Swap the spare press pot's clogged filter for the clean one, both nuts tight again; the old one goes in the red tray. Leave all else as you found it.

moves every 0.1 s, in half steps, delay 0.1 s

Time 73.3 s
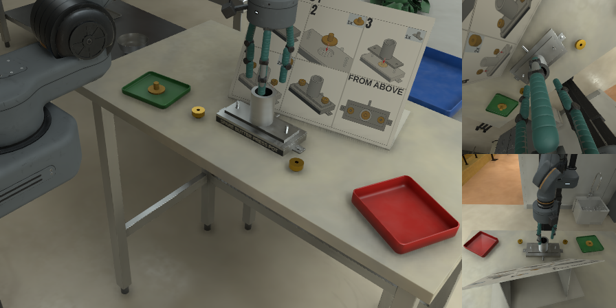C538 R524646504500600500575501434071e484542472

hold
hold
hold
hold
R500516500
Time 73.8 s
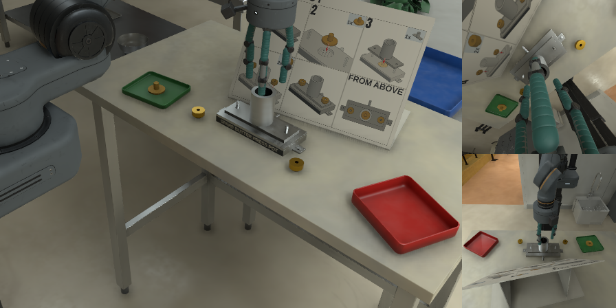C538 R524646504500600500575500434071e483542473

R502532499
R502554499
R503570501
R500568500
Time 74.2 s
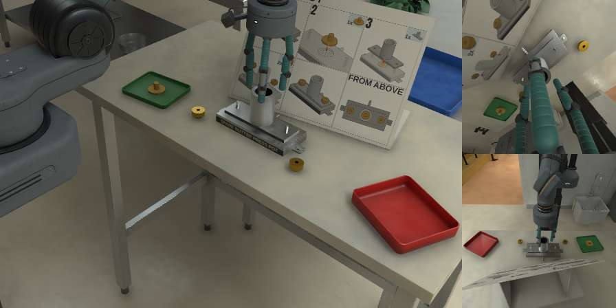C538 R524655504500600500575500434071e487547475

R498552501
R498530501
R500512500
R500504500
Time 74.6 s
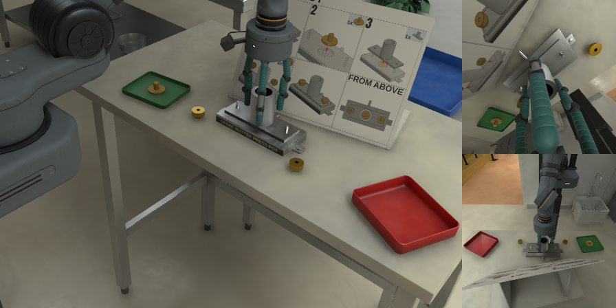C538 R524665504500600500575500434071e489551477

hold
hold
R500498500500500500460
R500500500500500500460
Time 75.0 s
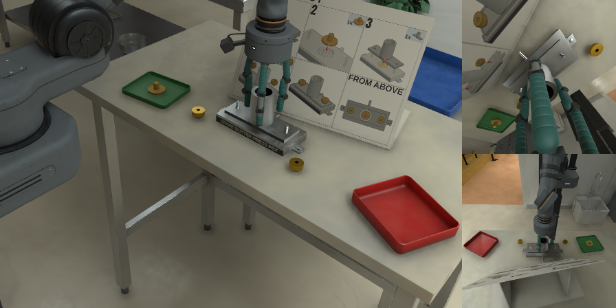C538 R524665504500600500575500434071e489551477

R500500500500500500460
R500500500500500500460
R501500502500500500460
R503500501500500500490
